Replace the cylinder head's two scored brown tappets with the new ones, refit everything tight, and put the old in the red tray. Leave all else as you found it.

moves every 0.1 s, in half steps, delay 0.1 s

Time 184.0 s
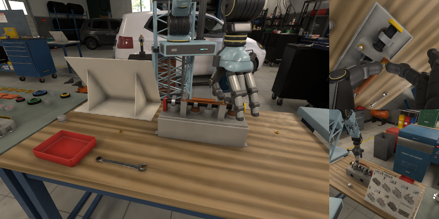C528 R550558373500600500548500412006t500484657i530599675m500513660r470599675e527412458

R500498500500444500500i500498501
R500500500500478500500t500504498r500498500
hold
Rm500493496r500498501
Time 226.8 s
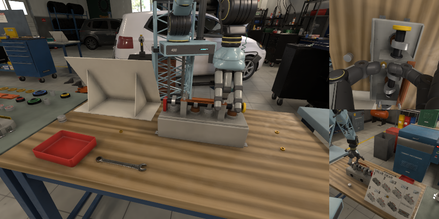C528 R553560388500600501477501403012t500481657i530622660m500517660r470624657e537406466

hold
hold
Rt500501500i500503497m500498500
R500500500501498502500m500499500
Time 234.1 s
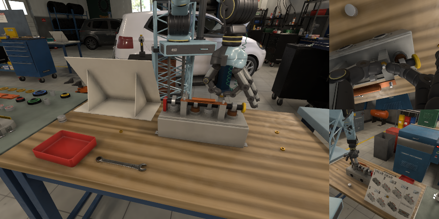C528 R553560388499600499588500453006t500484657i530613667m500513660r470612667e521407463

R499500498500404500500i500495503m500491496r500492505
R499500498500406500500t500504497i500495503m500492496r500493504
R499500498500406500500t500504498i500494503r500494503
R499500498499404498500i500495502m500493497r500496502
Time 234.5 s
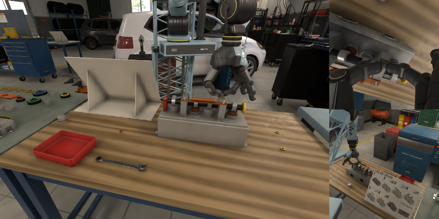C528 R553560388500600499598501520006t500484658i530605672m500513660r470603673e511410461

R499500498499404498500i500497502r500496502
R499500498500406500500t500503498i500496502r500496502
R499500498500406500500
R499500498500412500500i500499500m500494497
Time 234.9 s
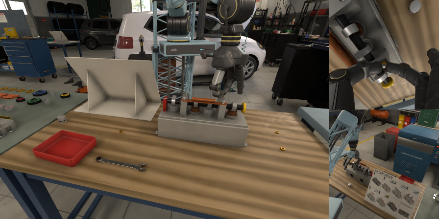C528 R553560388501600499563500577006t500484658i530599675m500513660r470598675e501414459

R499500498499442498500i500499500r500498500
Ri500498500
Ri500498500
R502500499500502500500
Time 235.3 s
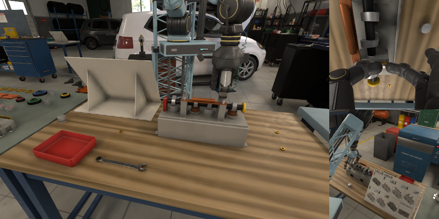C528 R552560388501600499525500597006t500484657i530595676m500513660r470594676e494417458

Rt500502499m500495498
Rt500501499m500498499
R500500500500502500500t500499500m500501500
R500500500500508500500
R500502500500518500500t500498500m500501500
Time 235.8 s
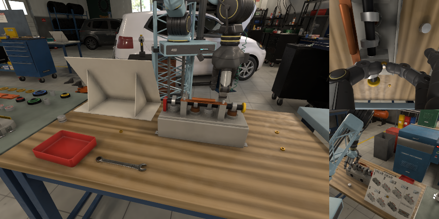C528 R552560388501600499526500597006t500484657i530594676m500514660r470594676e494417458

R502502499500548500500t500498500m500502500e521490503
R502500499500578500500t500498500m500503500
R500500500501594502500t500498500
R501500502500596500500
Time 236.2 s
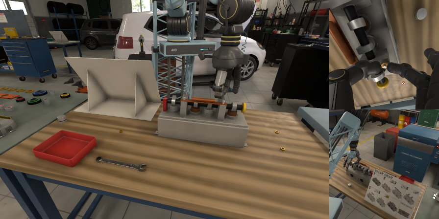C528 R552560388501600499562500579011t500482657i530595676m500516660r470595676e499415459

R500500500500594500500i500511495r500512494
R498498501502594499500i500516492r500520489
R500498500502594499500i500520488
R500500500500596500500i500516489r500514490
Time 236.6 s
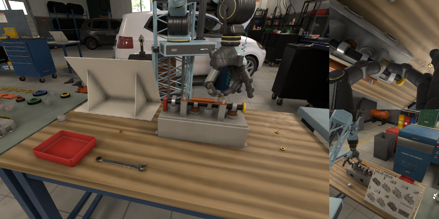C528 R552560388500600499598500522013t500481657i530607670m500517660r470609669e509410461

R500500500501596502500i500513491r500511491
R500500500503594500500i500509493r500509493
R500500500502594499500i500505496
R500500500500594500500r500503498
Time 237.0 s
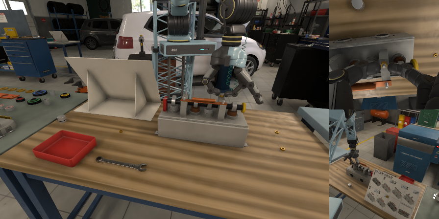C528 R553560388500600500589500455013t500481657i530623659m500517660r470622658e519408463

R501498502500594500500e542494509
R501500502500594500500
R500500500500596500500
R500500500500596500500
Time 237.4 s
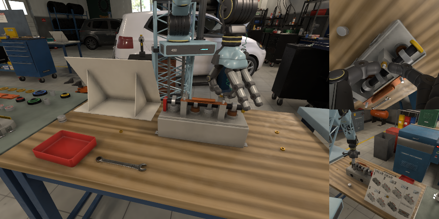C528 R553560388499600500549500413013t500481657i530624657m500517660r470624657e528406464

R500500500500594500500
R500500500502588499500
R500500500502556499500
R500500500501522502500
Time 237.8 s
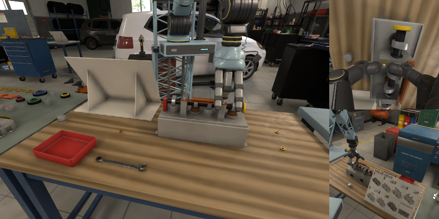C528 R553560388500600500477500403013t500481657i530624657m500517660r470624657e537406466

hold
hold
Rt500501500m500498500
R500500500500498500500t500504500m500495500
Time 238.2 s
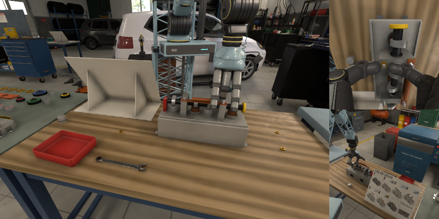C528 R553560388499600501474500404013t500481657i530624657m500517660r470624657e539406466

Rt500503499i500498501m500495498r500499501
R500500500500496500500t500500501i500500499m500499500r500501500
R500500500500494500500t500499500i500501499m500499500
R500500500500486500500t500502499i500499502m500496498r500498502
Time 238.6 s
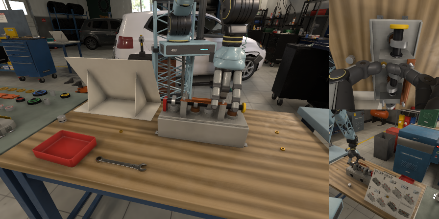C528 R553560388499600501475500403007t500483657i530623658m500513659r470624657e538406466

R501500502500456500500i500497503r500496503
R500500503500424500500i500493506m500496498r500496503
R498500501499406498500i500493505m500495498r500497503
R498500501499404498500t500503499i500493506m500494498r500492506
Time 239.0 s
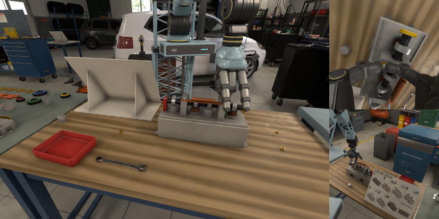C528 R553560388498600500505501400006t500484657i530621660m500513659r470620660e535406465

R498500501500404500500i500492506m500493497
R498500501498404501500t500504498i500493505m500492496r500493505
R498500501498404501500i500497502m500491496r500492505
R498500501500406500500t500505498i500495503r500492505e446508489
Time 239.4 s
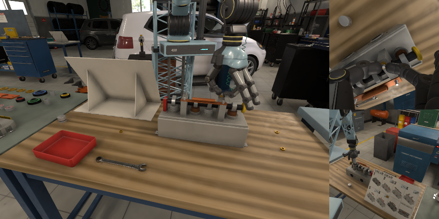C528 R553560388499600499574500432006t500484657i530610668m500513659r470612667e526407464

R498500501500406500500i500493504m500490495r500492505
R497500500500404500500i500493504m500491496r500492505
R497500500500404500500t500504498i500493504m500492496r500492504
R499502498500404500500i500493504r500494503
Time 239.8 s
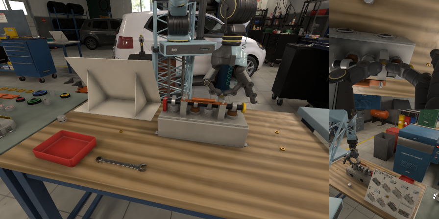C528 R553559388499600499600501494006t500484658i530604672m500513660r470602673e516408462

R499500498500406500500t500503498i500494503m500493497r500496502
R499500498500406500500m500494497r500496502
R499500498500406500500i500497501
R499500498499404498500i500497501
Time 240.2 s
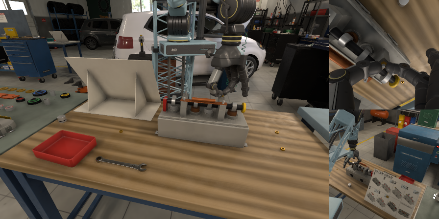C528 R553559388500600499581500558006t500484658i530597675m500513660r470596676e506412460

R499500498500404500500i500499500
R499500498500410500500r500501499
R499500498500444500500
R499500498499478498500i500501500
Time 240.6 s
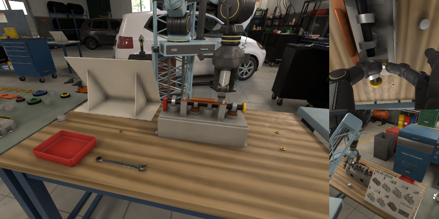C528 R553559388501600500535500594006t500484658i530595676m500513660r470595676e496416458

hold
R502500499500502500500
Rt500502499m500496498
Rt500501500m500498500
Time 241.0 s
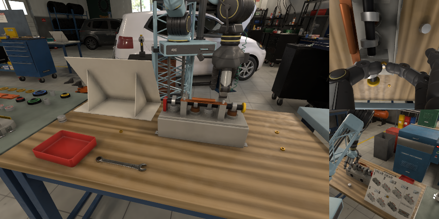C528 R553559388501600500525500597006t500484658i530597676m500513660r470596675e494417458

R500500500500504500500t500499500m500501500
R500502500500508500500
R500502500500518500500t500498500m500501500
R502500499500548500500t500498500m500502500
